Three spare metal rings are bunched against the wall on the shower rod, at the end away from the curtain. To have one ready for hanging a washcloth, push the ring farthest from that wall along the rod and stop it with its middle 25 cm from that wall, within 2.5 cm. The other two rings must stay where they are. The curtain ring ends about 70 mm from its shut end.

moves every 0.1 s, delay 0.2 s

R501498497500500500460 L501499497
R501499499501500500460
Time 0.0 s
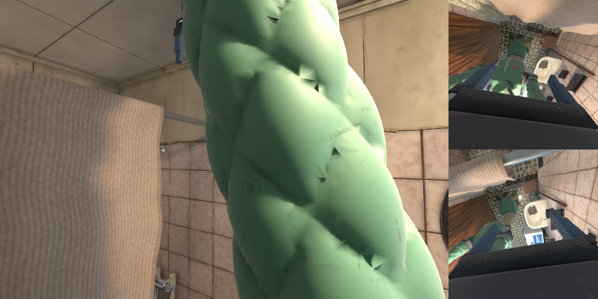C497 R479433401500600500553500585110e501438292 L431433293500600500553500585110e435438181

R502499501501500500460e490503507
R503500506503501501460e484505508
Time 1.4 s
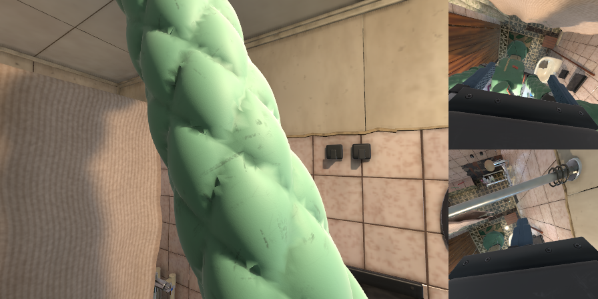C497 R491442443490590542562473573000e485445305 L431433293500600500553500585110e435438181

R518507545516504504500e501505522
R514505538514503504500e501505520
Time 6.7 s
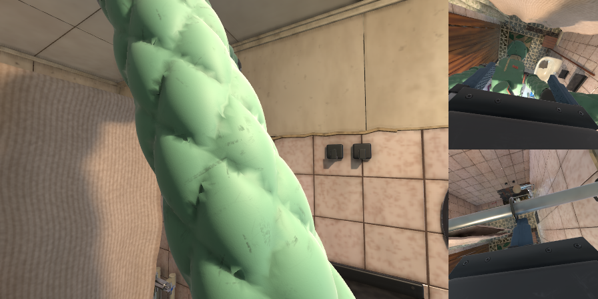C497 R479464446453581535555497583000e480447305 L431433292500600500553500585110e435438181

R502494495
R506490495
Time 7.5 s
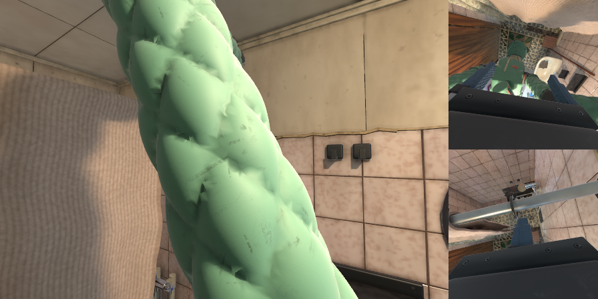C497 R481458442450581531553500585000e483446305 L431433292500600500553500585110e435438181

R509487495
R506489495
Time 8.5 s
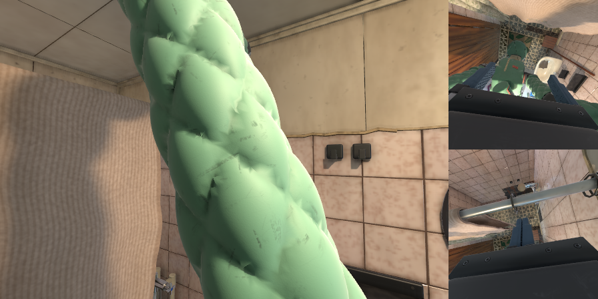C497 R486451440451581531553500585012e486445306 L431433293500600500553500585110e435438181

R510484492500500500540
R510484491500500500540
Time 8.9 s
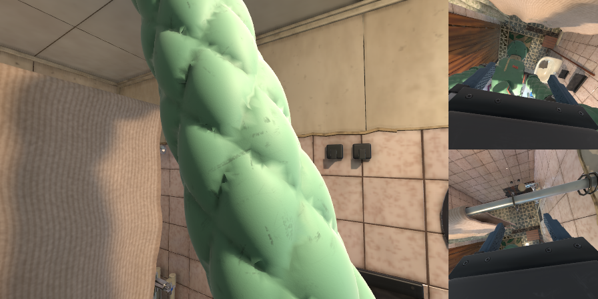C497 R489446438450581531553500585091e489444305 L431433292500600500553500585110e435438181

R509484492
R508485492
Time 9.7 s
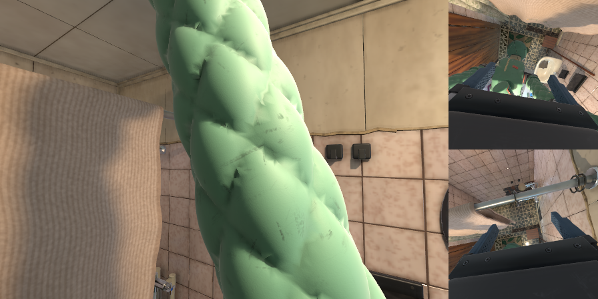C497 R494437435450581531553500585110e493442305 L431433293500600500553500585110e435438181

hold
R501498497
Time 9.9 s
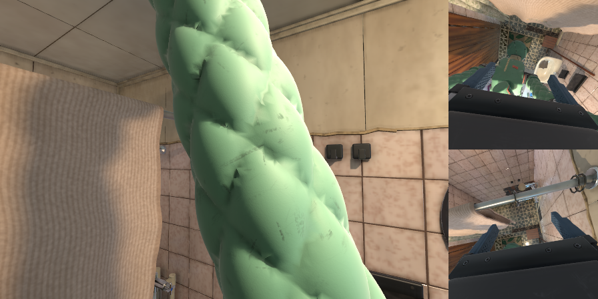C497 R494437435450581531553500585110e493442305 L431433293500600500553500585110e435438181

hold
hold
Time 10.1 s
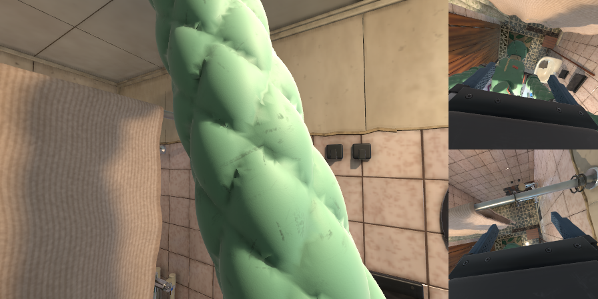C497 R494438435450581531553500585110e493442305 L431433293500600500553500585110e435438181

hold
hold
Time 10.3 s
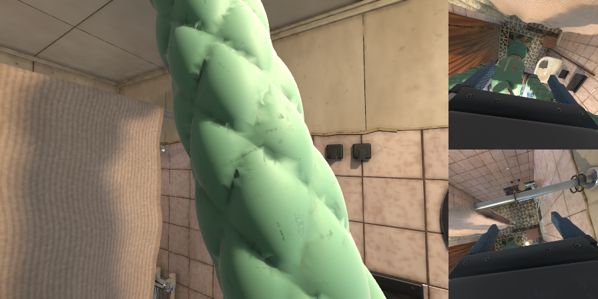C497 R494437435450581531553500585110e493442305 L431433293500600500553500585110e435438181

done
